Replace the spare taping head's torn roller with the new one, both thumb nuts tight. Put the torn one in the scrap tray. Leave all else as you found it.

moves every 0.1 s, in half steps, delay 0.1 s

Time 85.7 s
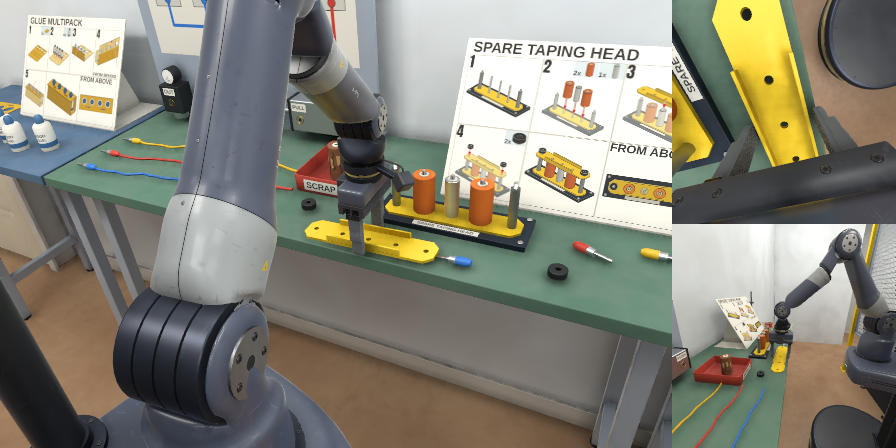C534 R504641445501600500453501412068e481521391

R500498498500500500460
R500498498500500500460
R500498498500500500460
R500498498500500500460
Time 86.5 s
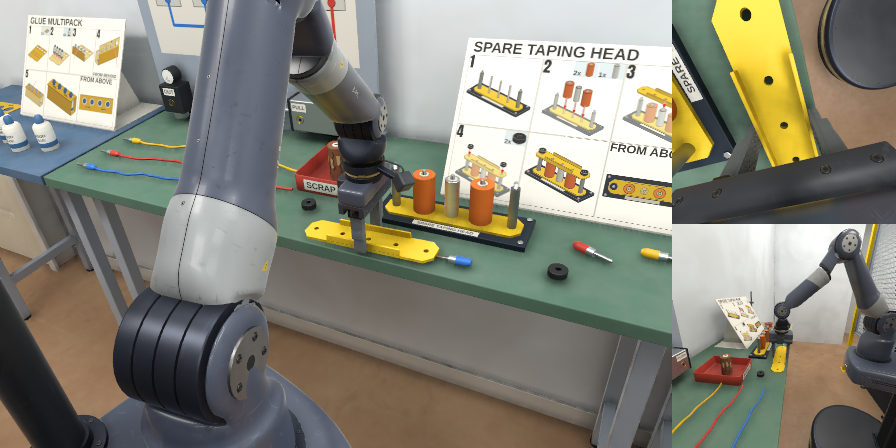C534 R504641444501600500453501412056e481521391

hold
hold
hold
R500464498
R502428499
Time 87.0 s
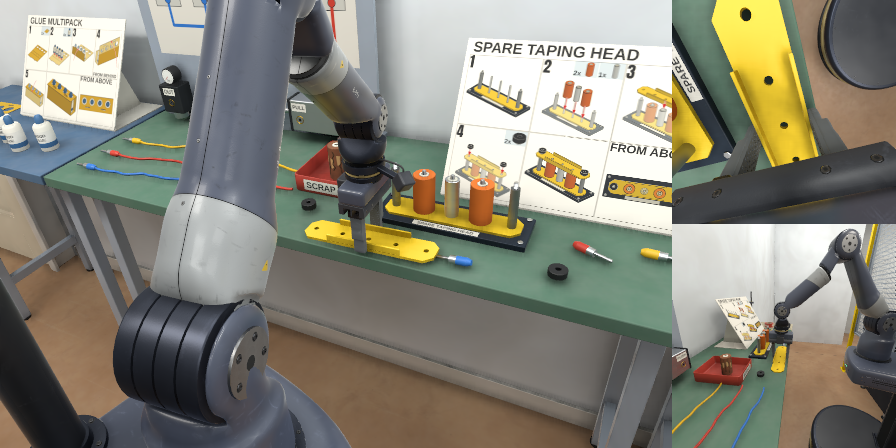C534 R504641445501600500453501412056e481521391

R510408502
R521404505
R539406509
R554418513
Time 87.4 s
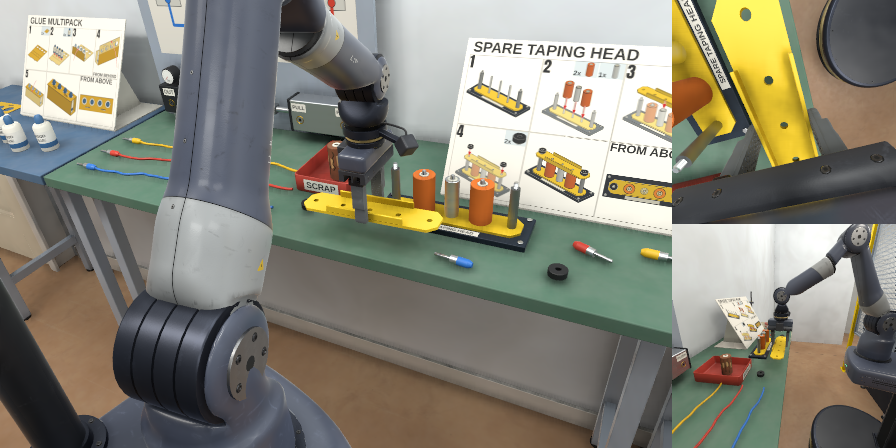C534 R506626445501600500453501412056e479515383

R572440517
R586462521
R595478523
R597492523
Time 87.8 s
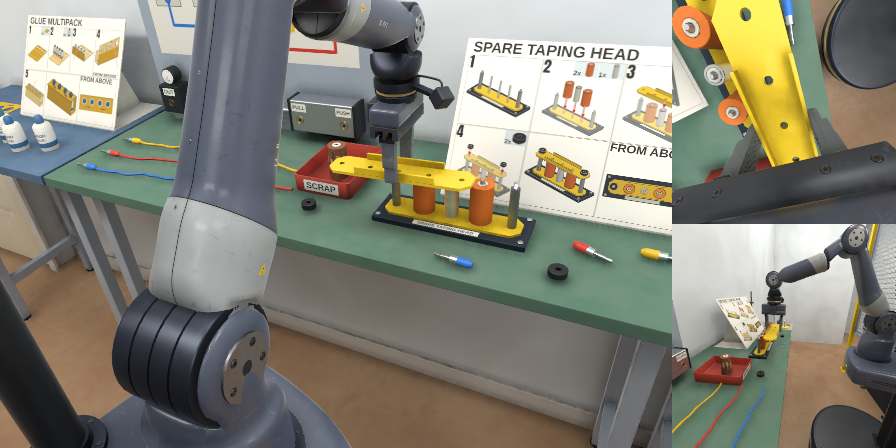C534 R519610448501600500453500412056e484516382

R589512522
R576528516
R545522509
hold
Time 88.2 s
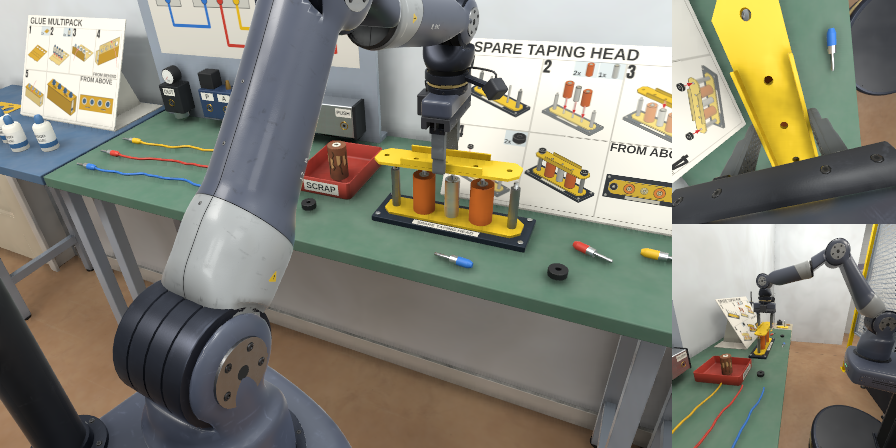C534 R541612454501600499453500412056e495525389

hold
hold
hold
hold
R500502498501502502500
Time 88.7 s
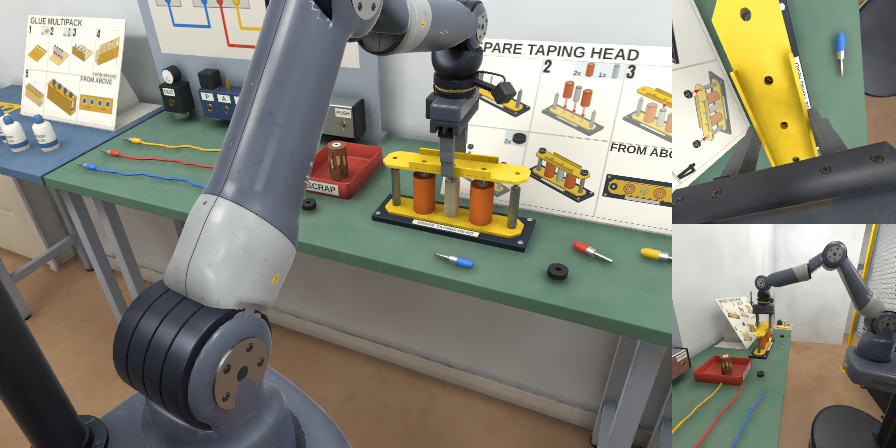C534 R543613454501600500453500412056e496526390

R500508500503502505500
R500512498503500505500
R499514498
R499516498
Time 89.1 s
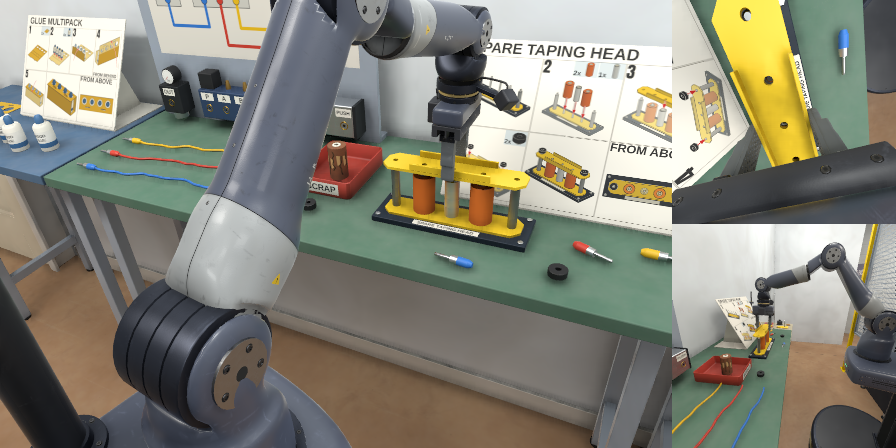C534 R543615454498600501452500412056e497527390

R499514498
R500506498
hold
hold
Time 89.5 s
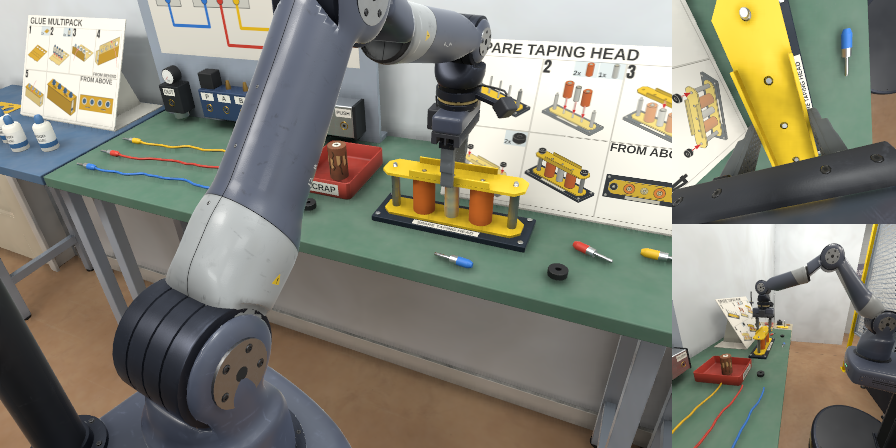C534 R543618454499600501452500412056e497528391

R499502498500500500512
hold
hold
hold
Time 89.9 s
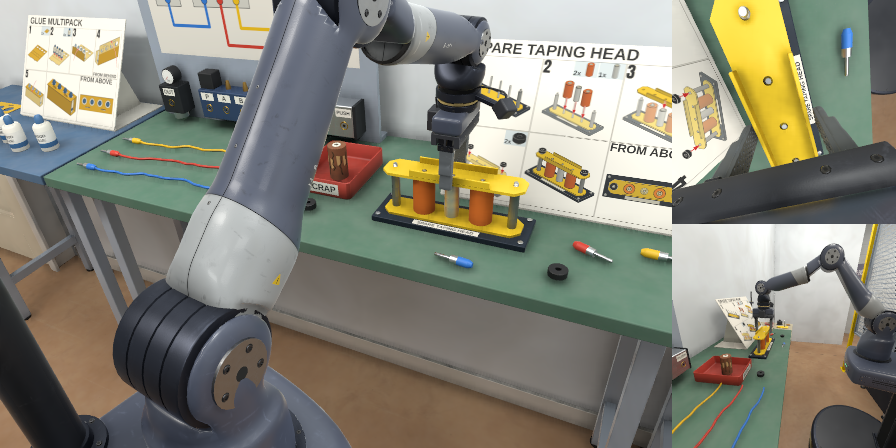C534 R543618454499600501452500412068e497528391

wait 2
R496466499500496500500
R487440503500490500478
R452448513502466499500
R418472525502442499500
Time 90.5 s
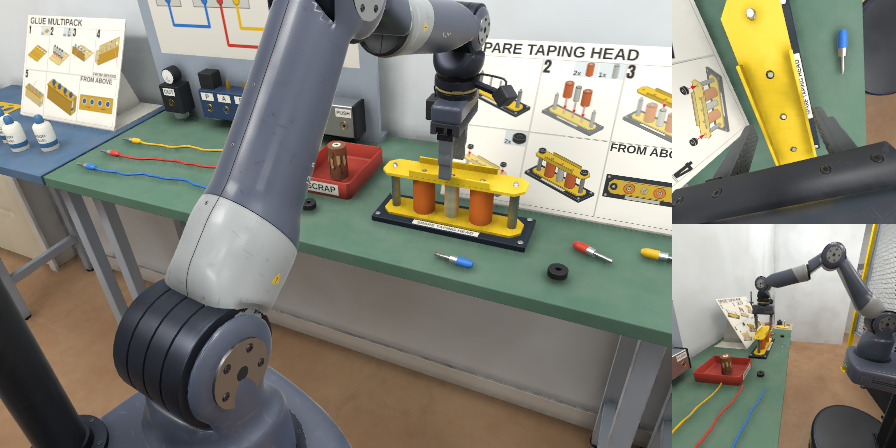C534 R542612455499600501455500411063e496526390

R400488531500430498500
R397496533500428498500
R397500533500428500500
R400500531500428500500
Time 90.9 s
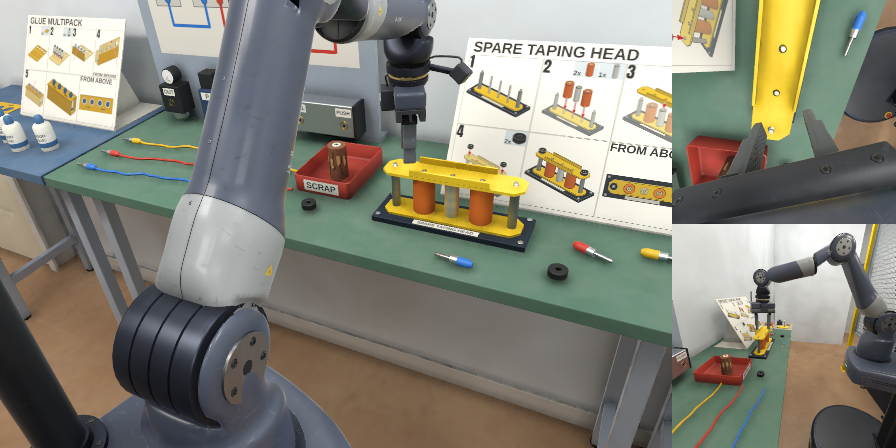C534 R524608461500600501496501400046e486522390

R398502531502428499500
R400506531502428499500
R400514531500430500500
R404526530500432500500
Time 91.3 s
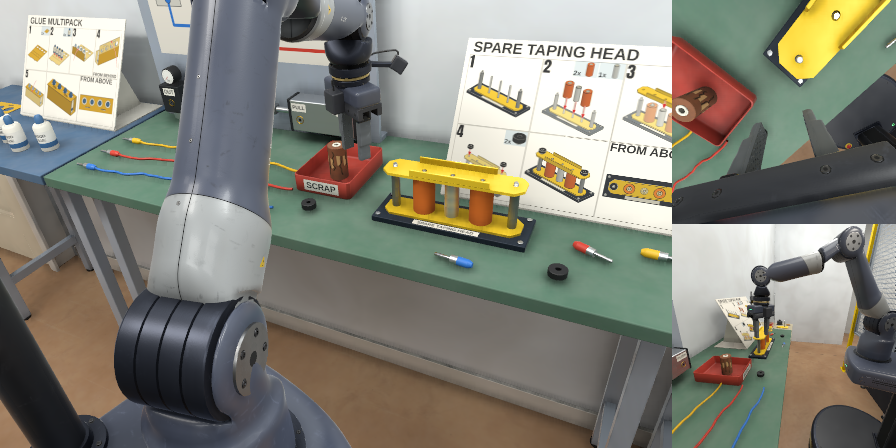C534 R502609468501600501549501413046e476521393

R413548526500438500500
R429568520500450500500
R452586513500466500500
R474590506502480500500
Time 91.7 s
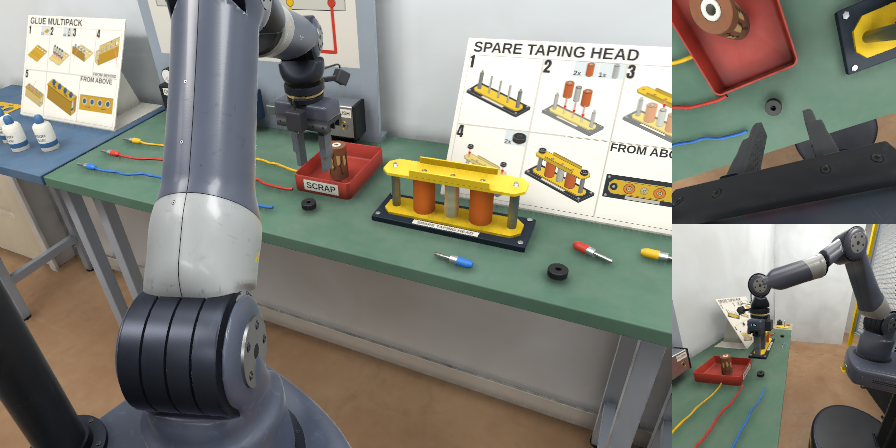C534 R481620476501600500586499450046e468526400

R489558502
R496518499502498500500
hold
hold
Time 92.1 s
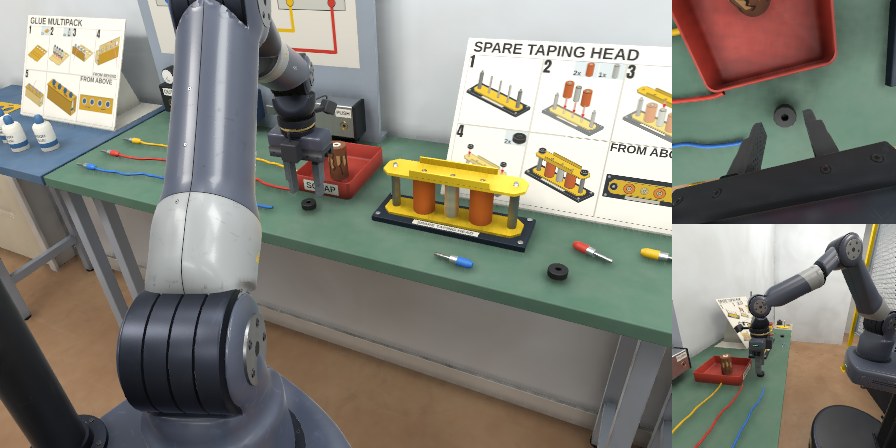C534 R477633477501600501591499458046e467531405

R501512496500500500494
R501526496
R501532496
R501530496
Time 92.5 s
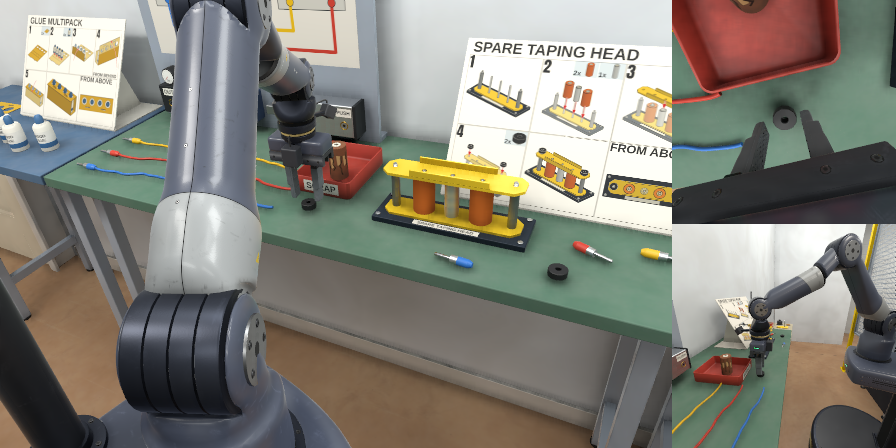C534 R477636477501600501591499458040e467532406

R501522496
R500512498
hold
hold
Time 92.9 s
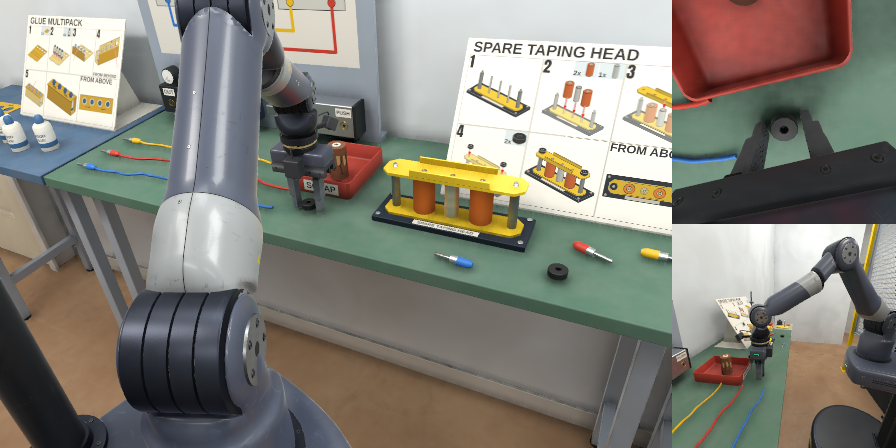C534 R477641477501600501591499458040e468534408

R500498498500500500460
hold
hold
hold
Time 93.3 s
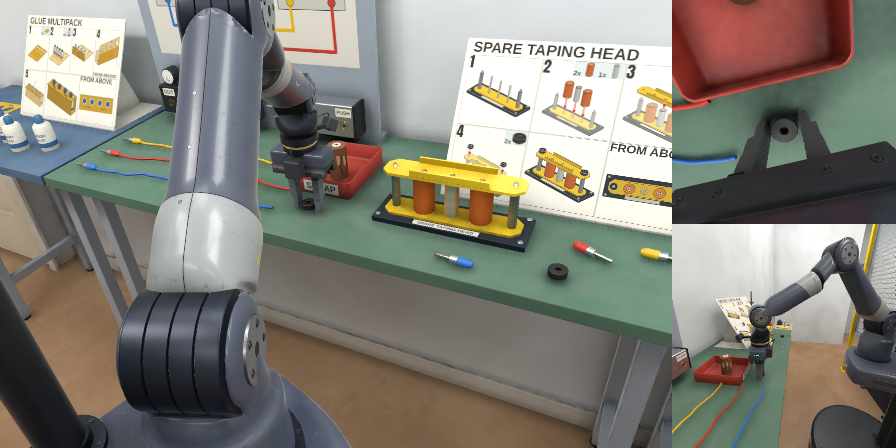C534 R477641477501600501591499458031e468534408

hold
hold
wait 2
R503462497
R511426497500502500500
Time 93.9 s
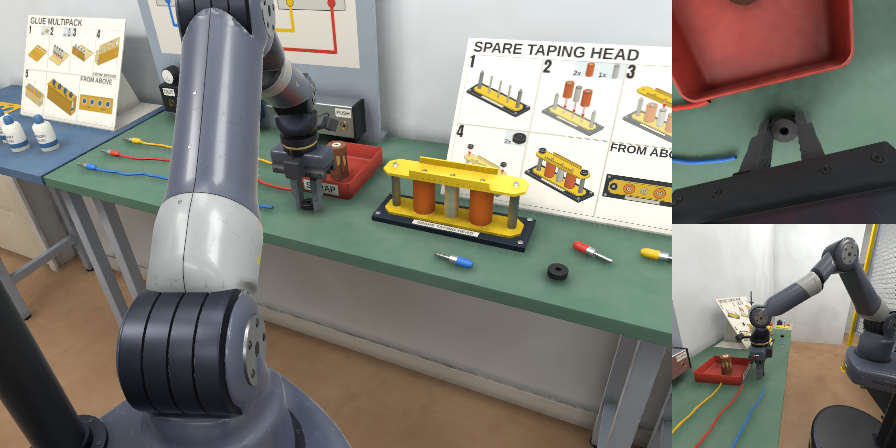C534 R477640477501600500591499458028e468534408

R529410492500504500500
R548416487500508502500
R567424485500510502500
R578436482500510500500
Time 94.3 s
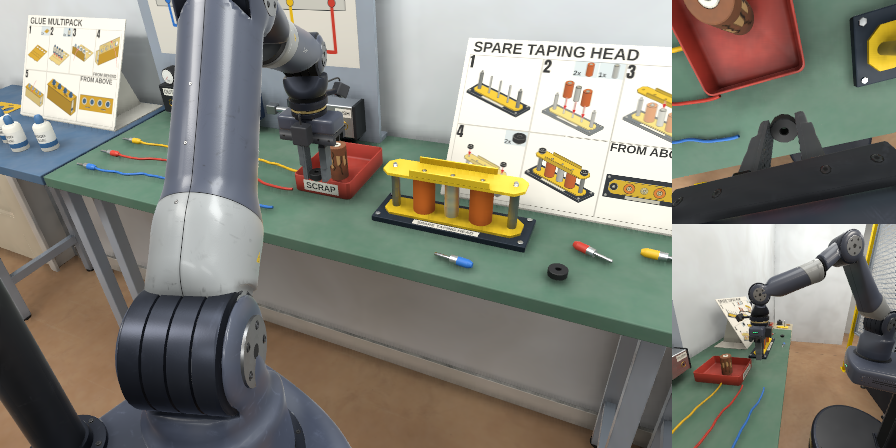C534 R483624475501600501589500455028e470527401

R585446479500512498500
R589450480500512498500
R589454480500512500500
R590462478500512500500
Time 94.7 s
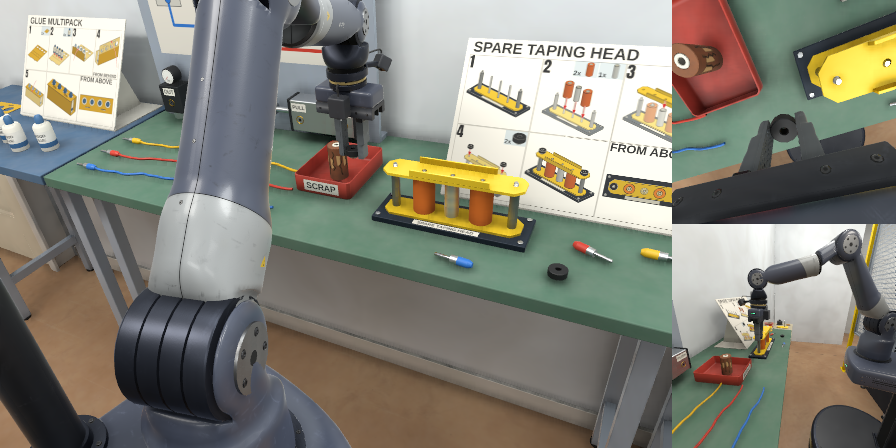C534 R501612472501600501585500448028e477524396

R579496480500512500500
R563528484498510500500
R537526490
R514508495
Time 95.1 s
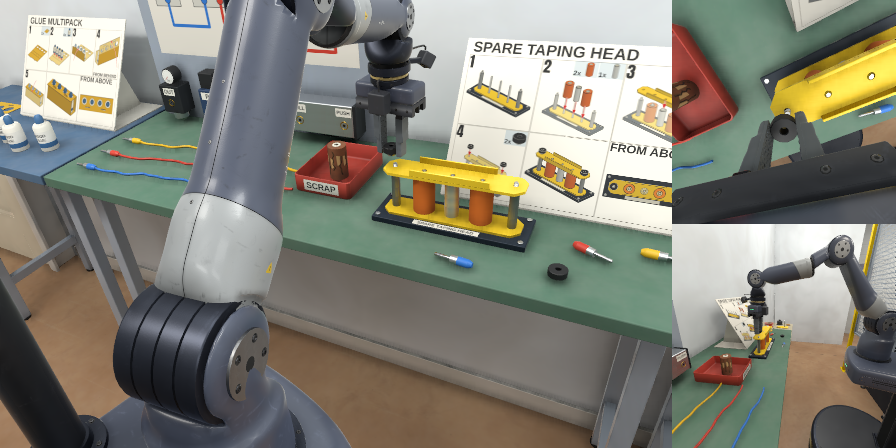C534 R519611468501600500580499440028e485525395

hold
hold
hold
R497508497
R497516497
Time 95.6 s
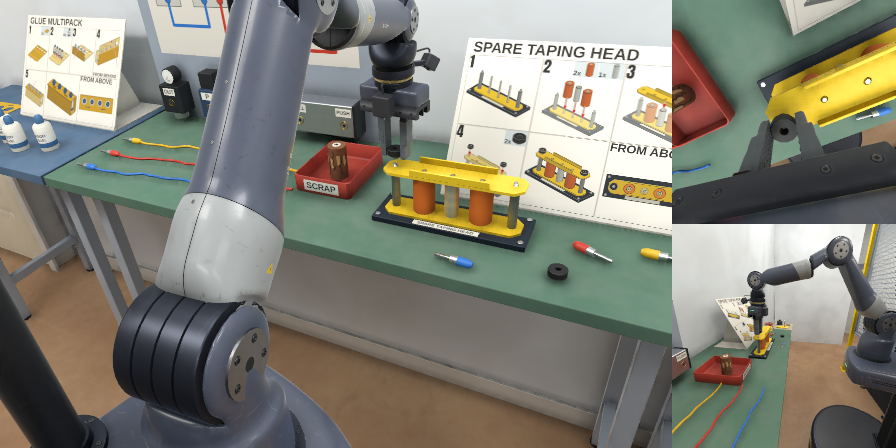C534 R520612468501600500580499440028e485526395

R499518498
R500514498
hold
R499502498
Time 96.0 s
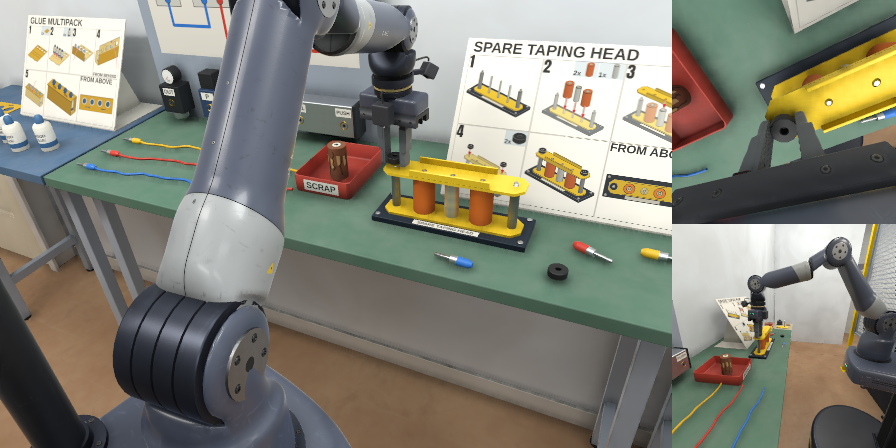C534 R519615468501600500580499440028e486527396

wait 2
R499502498500546500500
R499502498500594500500
R499502498500610500500
R499502498500610500500
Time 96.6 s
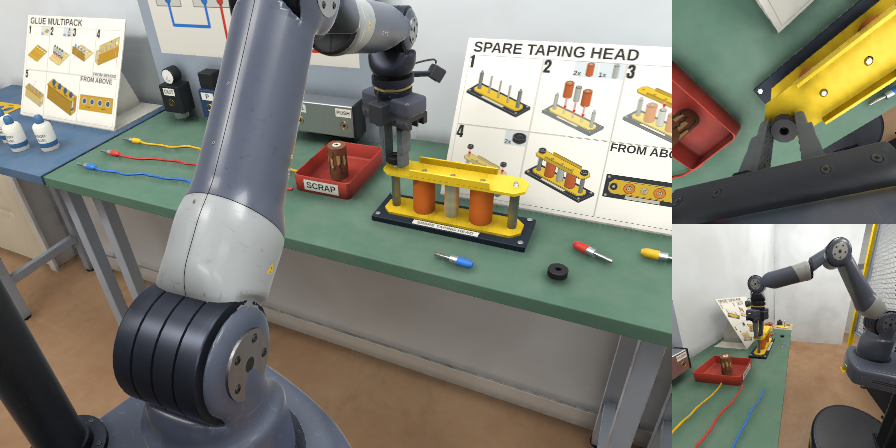C534 R519615467501600500556499417028e486527396

R499502498500612500500
R499502498500612500500
R499502498500612500500
R499502498500612500500
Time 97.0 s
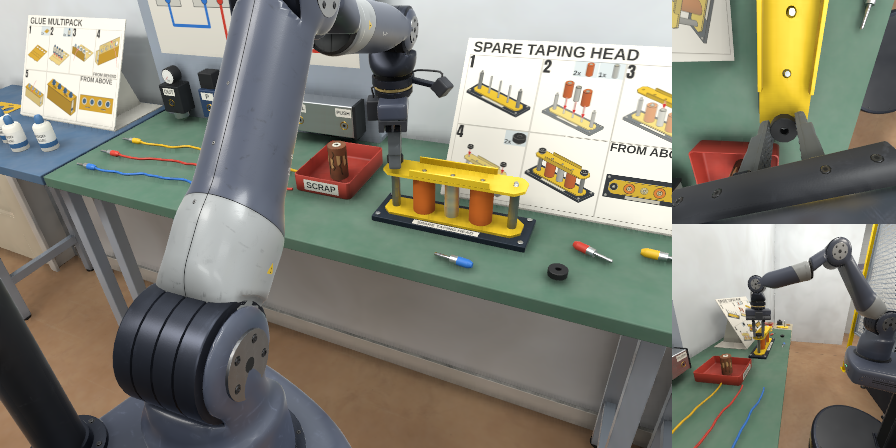C534 R519615467501600500476500403028e486527396

R499502498500614500500
R499502498500612500500
R498502500498612500500
R500502500498612500500
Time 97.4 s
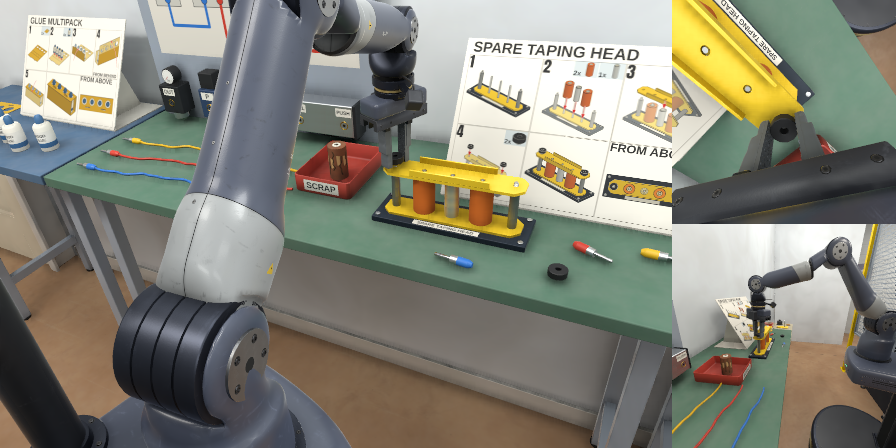C534 R519615467501600501412501453028e486527396

R500500500500612500500
R500500500500612500500
R500500500500612500500
R500500500500614498500
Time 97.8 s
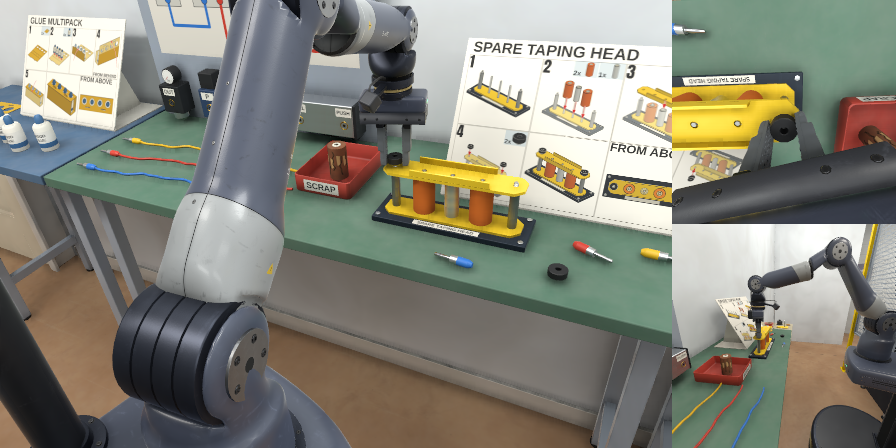C534 R519615467501600500406501533028e486527396

R500500498500614498500
R500500498500610498500
R500500498500612500500
R500500498500612500500
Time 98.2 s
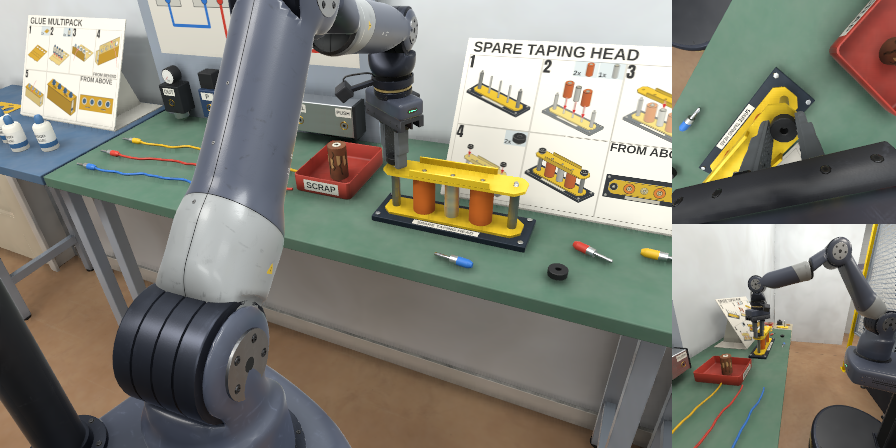C534 R519615467501600500463500593028e486527396

R500500498499612498500
R500500498498610500500
R500500498500610500500
R500500498500610500500
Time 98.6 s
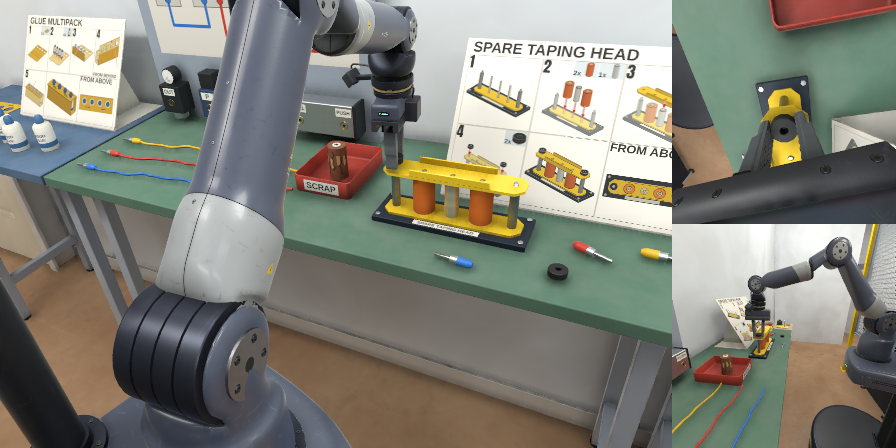C534 R519615467501600500535499594028e486527396

R500500498498610500500
R500500498500610500500
R500500498500610500500
R500500498500602500510
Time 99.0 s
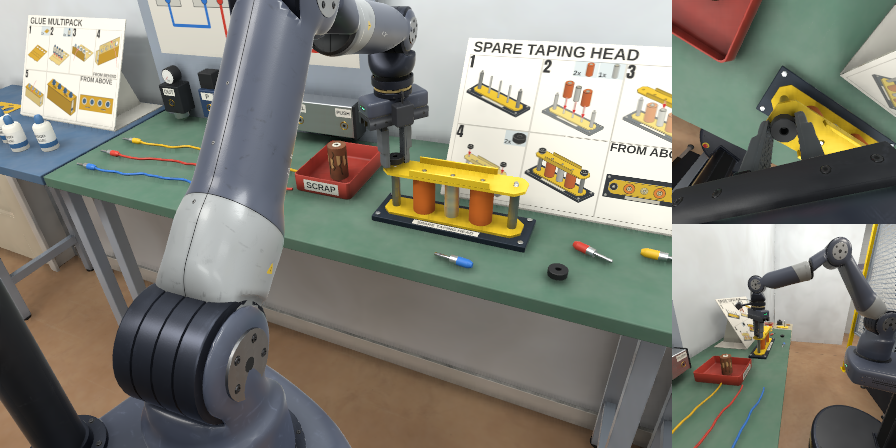C534 R519616468501600500596499527028e486527396

R500500498500564500508
R500500498500522500500
hold
R499498496500492500500
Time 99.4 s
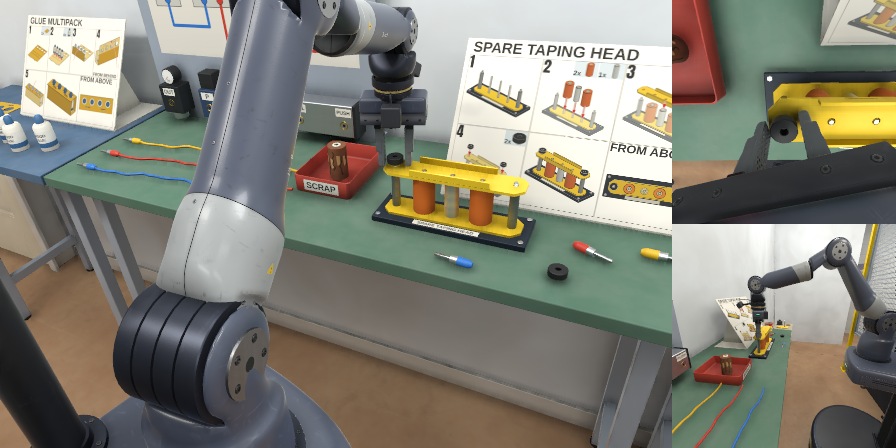C534 R519616468501600500598499478036e486527396

R499498496500454500500
R499496498500412500500
R500498498500392500500
R500498498500390500500
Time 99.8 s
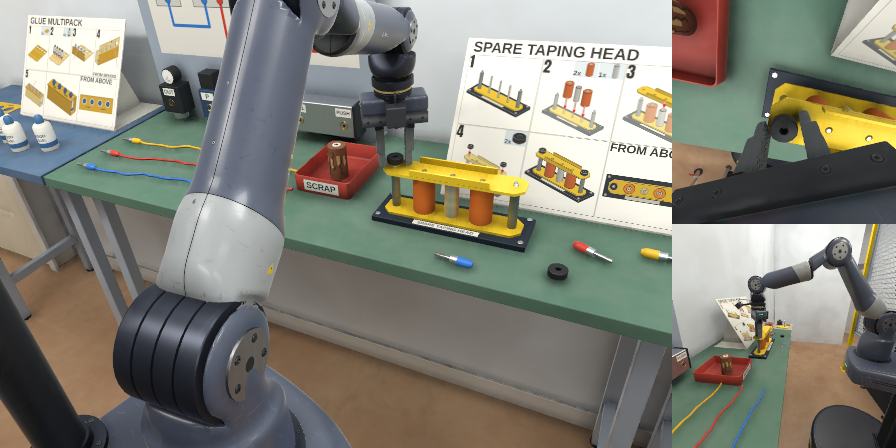C534 R519616467501600500599499512036e486527396

R500498498500390500500
R499498498500388502500
R499498498500390502500
R500498498502390500500
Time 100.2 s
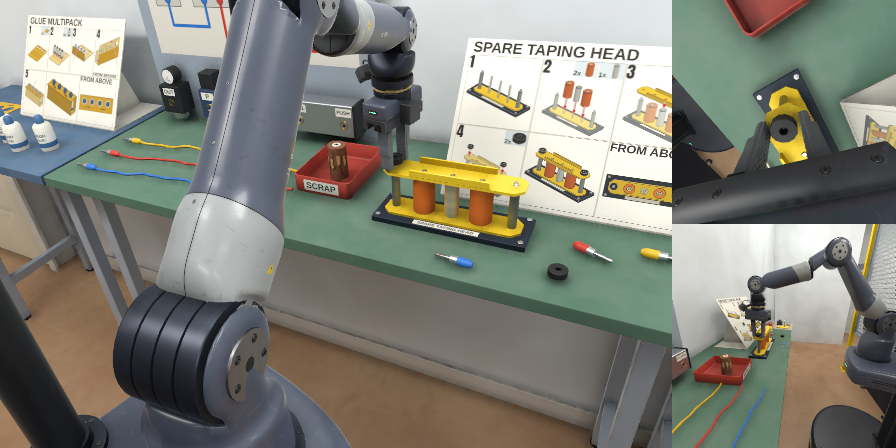C534 R519616468501600500557500582036e486527396

R500498498502388500500
R501498496500390500500
R501498496500390500500
R499498498500388500500
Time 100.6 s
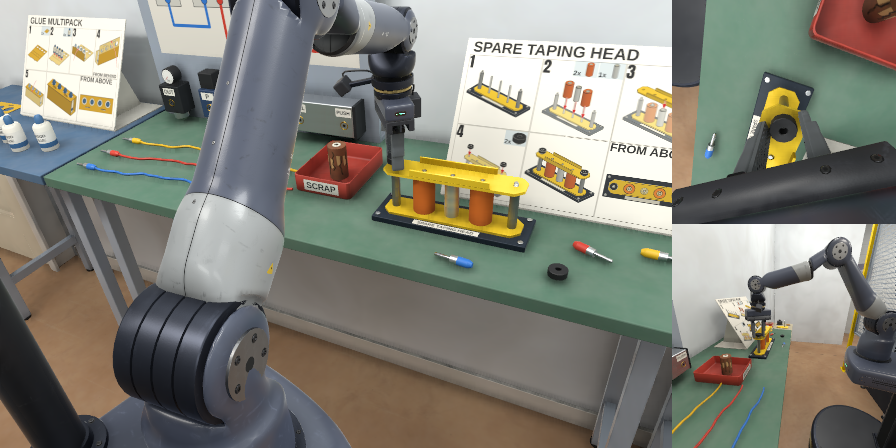C534 R519616468501600500478500598036e486527396

R499498498500390500500
R500498498500388500500
R500498498500390502500
R500500498500388502500
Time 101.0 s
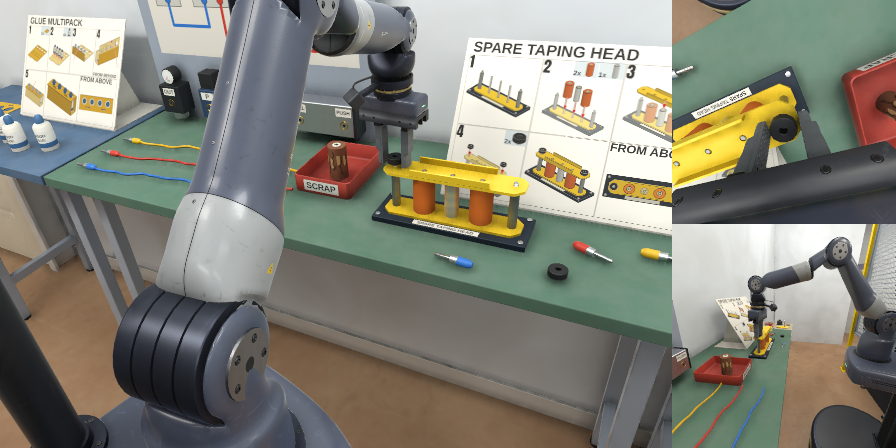C534 R519616468501600500413501549036e486527396

R500500498500390500500
R499498498502390500500
R499498498502388500500
R501498496500388500500
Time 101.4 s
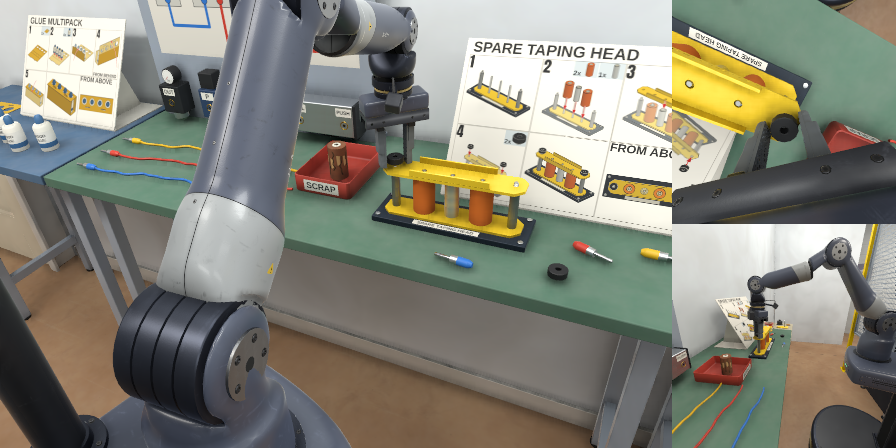C534 R519616468501600500405501468036e486527396

R501498496500390500500
R499498498500390500500
R500498498500390500500
R500498498502390500500
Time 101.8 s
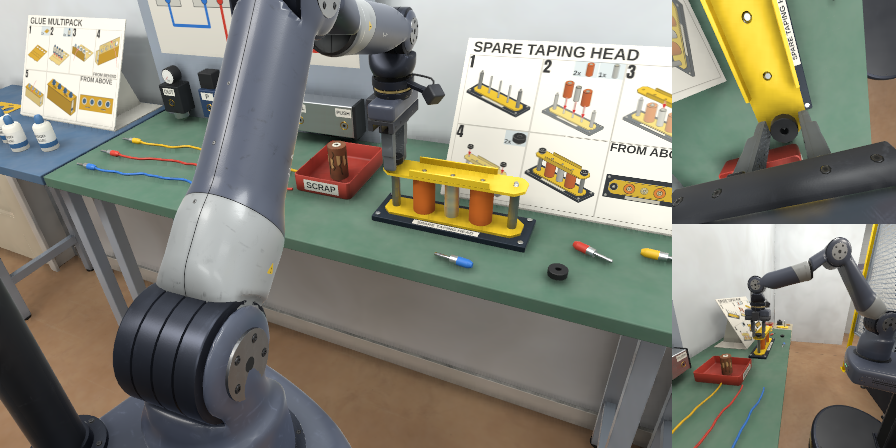C534 R519616467501600500461500408036e486527396

R500498498502390500500
R499498498500390500500
R499498498500390500500
R500498498500398500500
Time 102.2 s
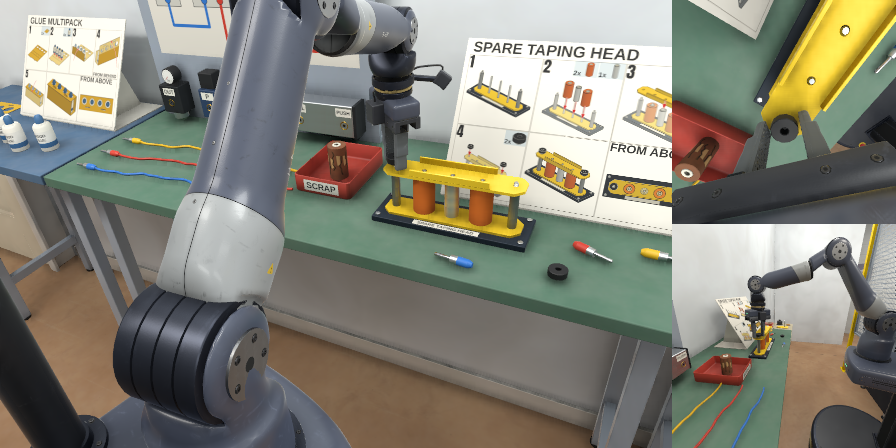C534 R519616468501600500542499409036e486527396

R501498496502434500500
hold
R500498498500498500500
R500498498500500500464
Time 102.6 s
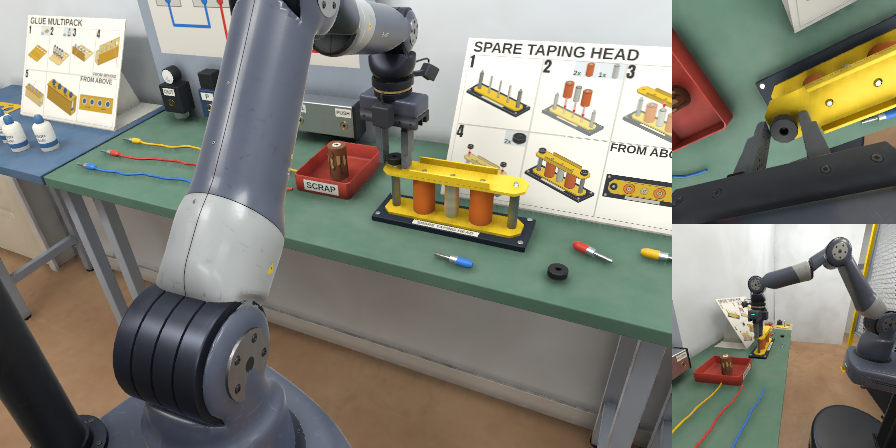C534 R519616467501600500580499440036e486527396

R499498498
hold
hold
hold
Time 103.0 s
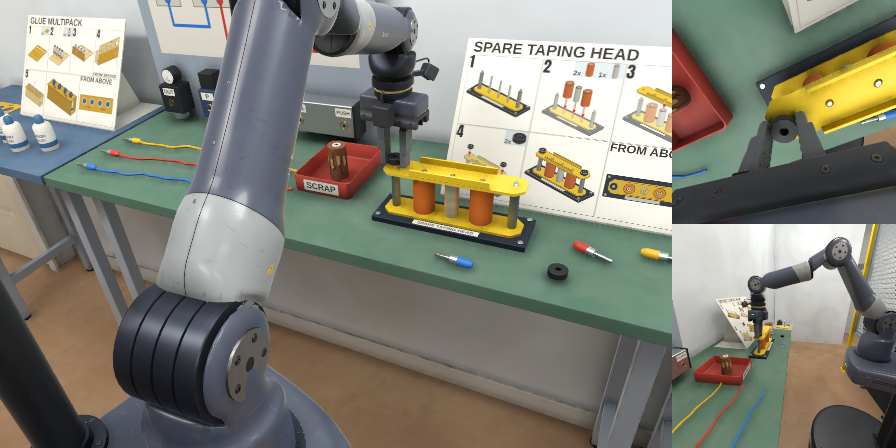C534 R519616468501600500580499440029e486527396

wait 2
R499498498500546500500
R499498498500594500500
R499498498500610500500
R499498498500610500500
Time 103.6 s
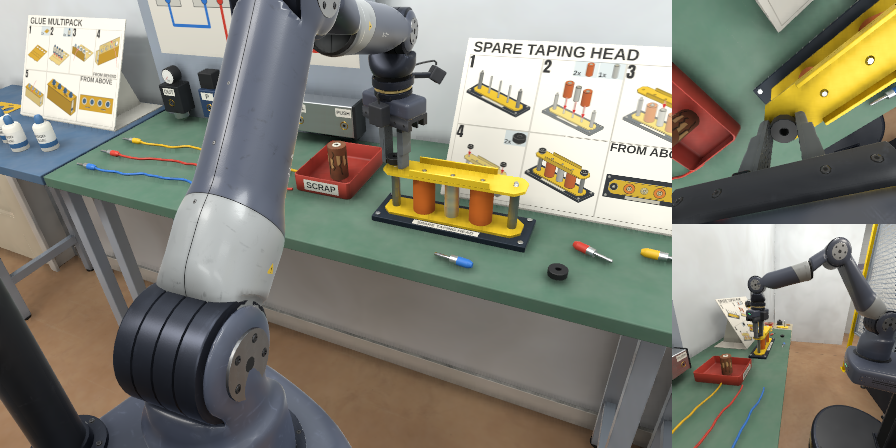C534 R519616467501600500555500417029e486527396

R499498498500612500500
R499498498500612500500
R499498498500610500500
R499498498498610500500
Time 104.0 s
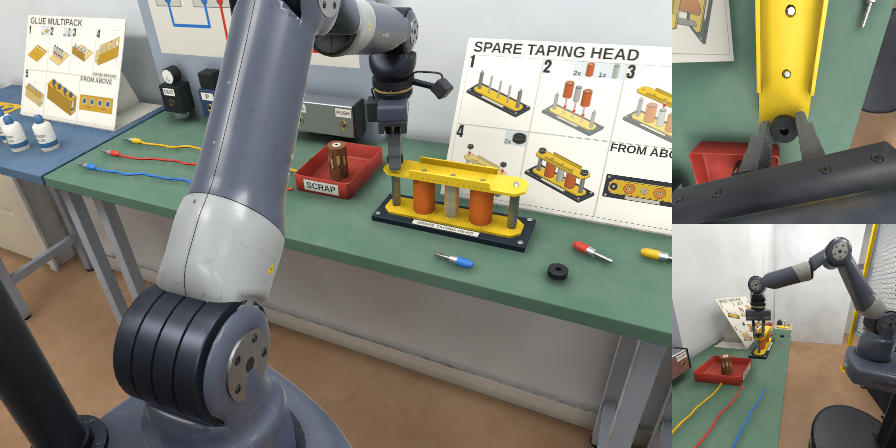C534 R519616467501600500475501403029e486527396

R499496498498610500500
R499496498500610500500
R498496500500610500500
R500496500500612500500
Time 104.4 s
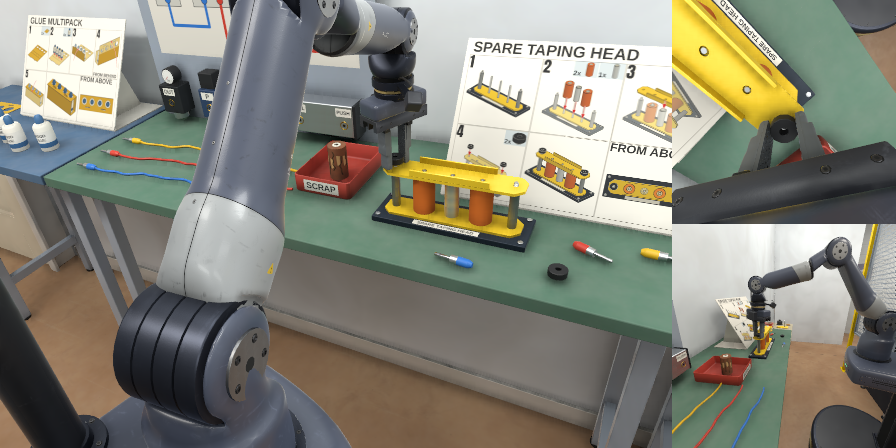C534 R519616467501600500412501453029e486527396

R500496500500610500500
R500496500500610500500
R500496500500610500500
R500496500500610500500
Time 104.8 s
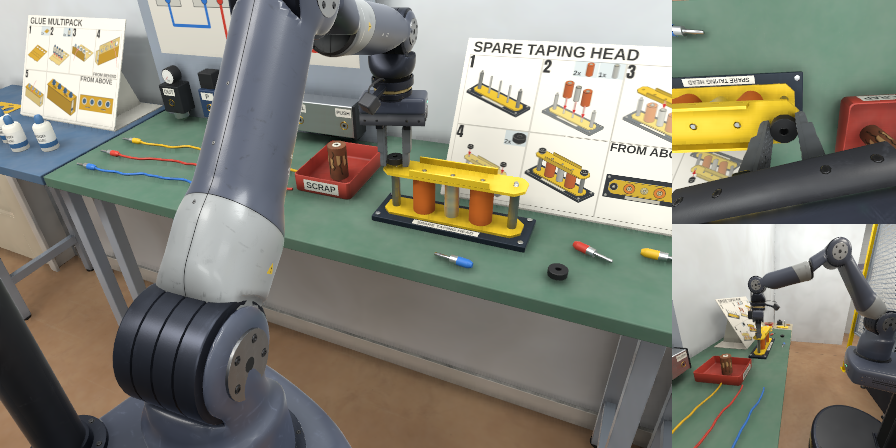C534 R519616467501600500406501535029e486527396

R500496498500612500500
R500496498500612500500
R500496498500610500500
R500496498500612500500
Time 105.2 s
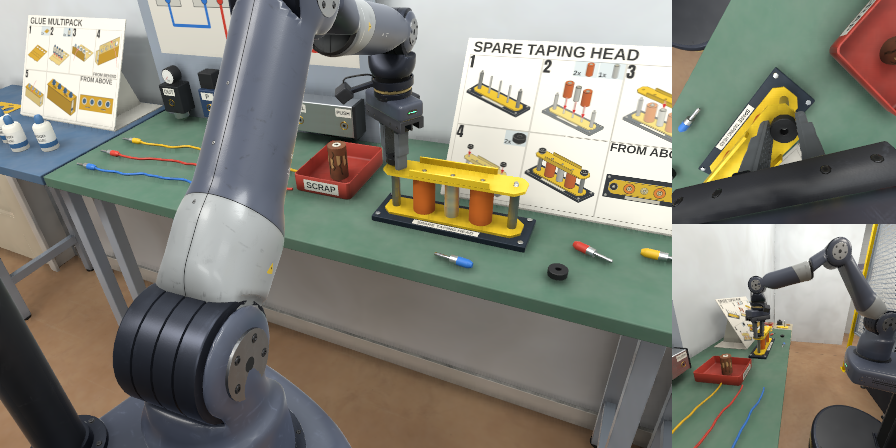C534 R519616467501600500463500593029e486527396

R500496498498610500500
R500496498498612500500
R500496498498610500500
R500496498498612500500
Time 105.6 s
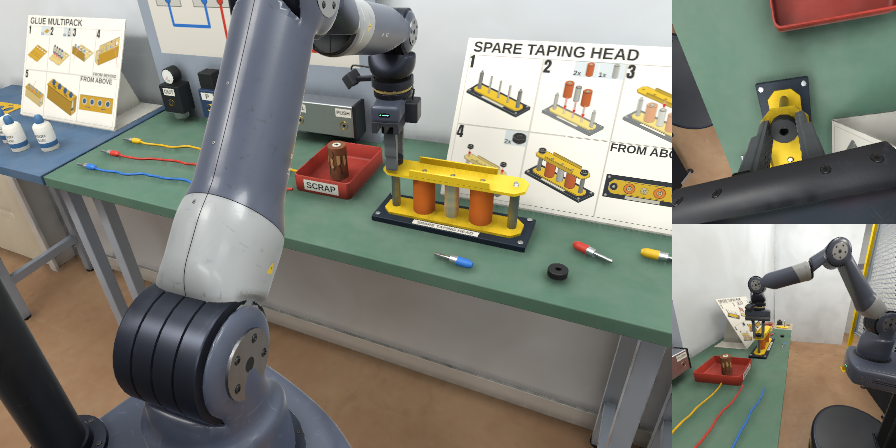C534 R519616467501600501544499590029e486527396

R500496498498610500500
R500496498500610500500
R500496498500610500500
R500496498500602500510
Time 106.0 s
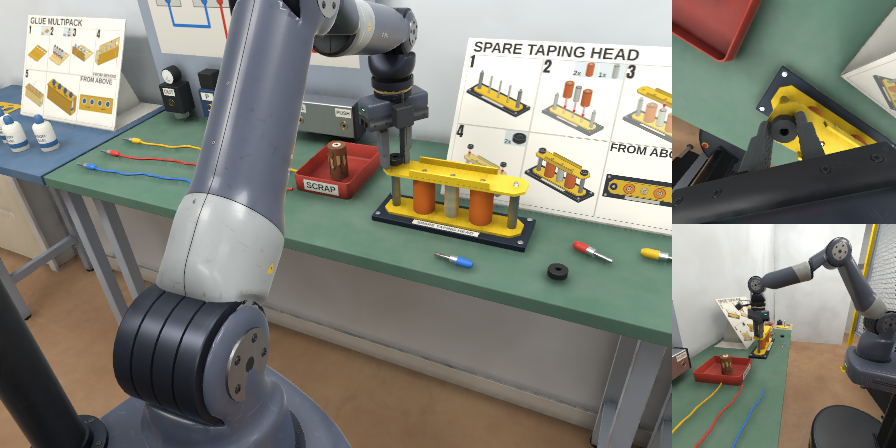C534 R519616468501600500593499537029e486527396

R500496498500564500507
R499496496500522500500
R499498496
R499498498500492500500
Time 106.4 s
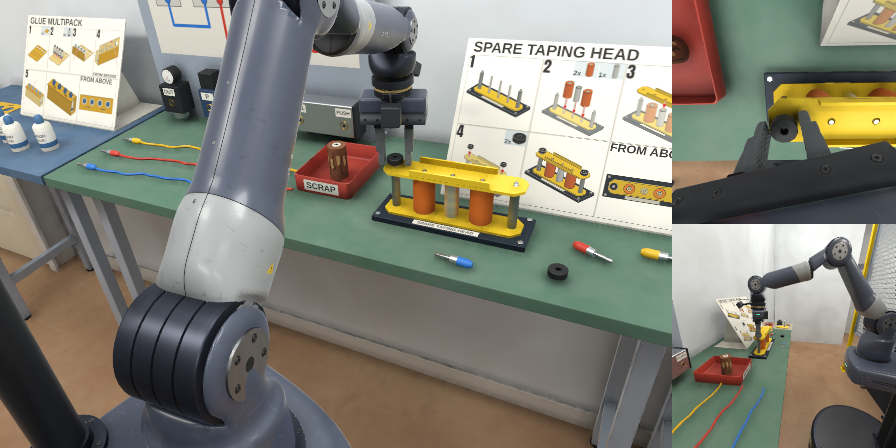C534 R519616468501600500598499478036e486527396

R500498498500454500500
R501500496500412500500
R501500496500394500500
R499498498500390500500
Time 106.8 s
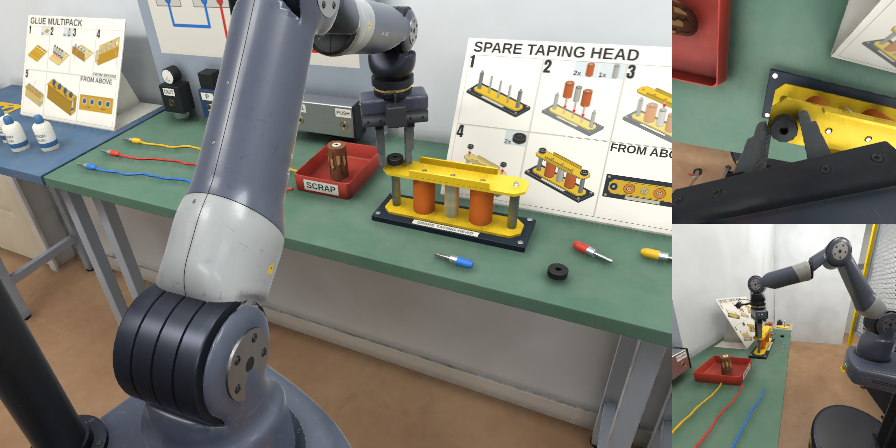C534 R519616468501600500599499512036e486527396

R499498498500388500500
R500498498500390500500
R500498498500390502500
R499498498500390502500
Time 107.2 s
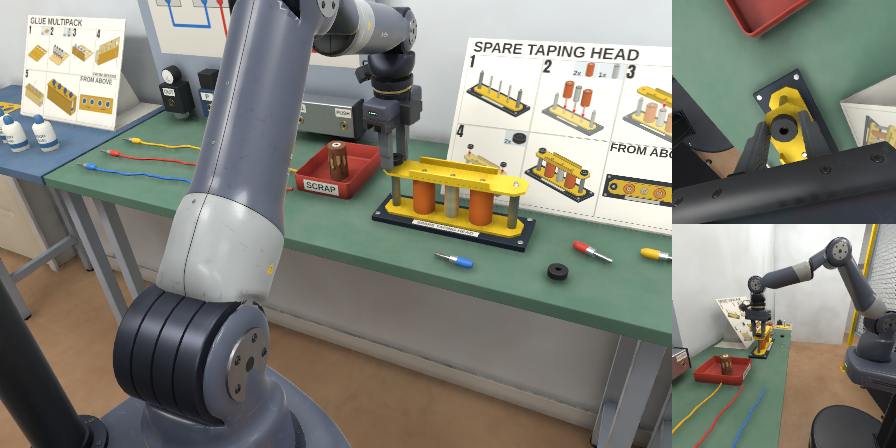C534 R519616468501600500557499582036e486527396

R499498496500390500500
R500498498502388500500
R500498498502388500500
R500498498500392500500
